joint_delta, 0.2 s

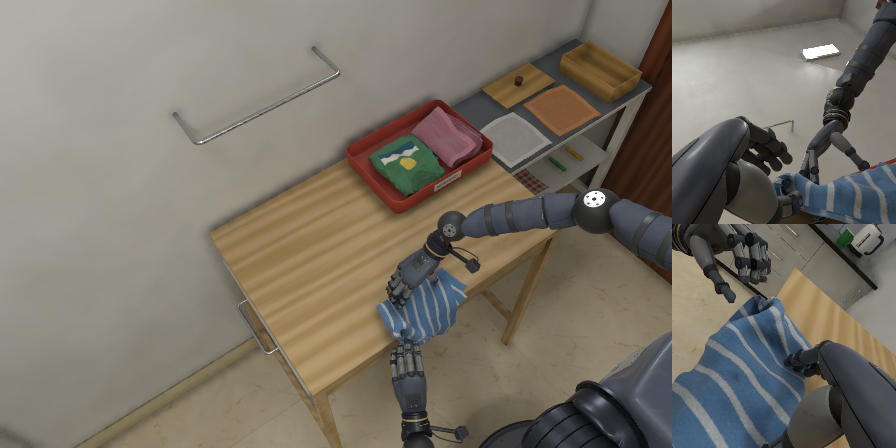R joints 75 -2 -110 45 -50 42 115, 567 115 836, 0 2 -100, -2 100 2, 96, tips 16 -8 123, 21 104 125, 4 106 126, -13 107 122, -28 104 102. L joints -14 27 -18 78 9 63 20, 438 216 848, 85 -50 -15, -17 -1 -99, 31, tips 15 -24 124, 21 -70 125, 4 -70 125, -13 -70 122, -28 -72 109. Torso joints 749. Base. Camera 43 551 2099, 53 -24 -81, -51 -86 -8

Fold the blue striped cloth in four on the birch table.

R499497500495499501496500t500501500i500501500m499499499r500500500l500499500 L501502499498500502503501t500501500i500500500m500500500r500499500l500499500 B500500500
